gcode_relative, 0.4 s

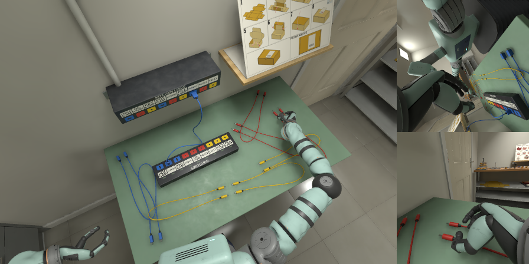R 603 -711 861, 74 0 -67, 0 -100 0, 12, tips 14 22 90, 14 57 91, 5 36 62. L 417 249 1075, 55 -66 -50, 77 64 0, 23, tips 12 -21 105, 18 -57 105, 3 -57 105. Base. Camera 253 -57 1806, 43 -18 -88, -44 -90 -3

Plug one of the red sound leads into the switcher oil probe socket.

T1 G91 G1 X15.4 Y1.2 Z-14.3 A-0.2 B0.0 C1.5 S12.2
T2 G91 G1 X-0.3 Y0.2 Z0.1 A0.0 B0.0 C0.0 S22.9
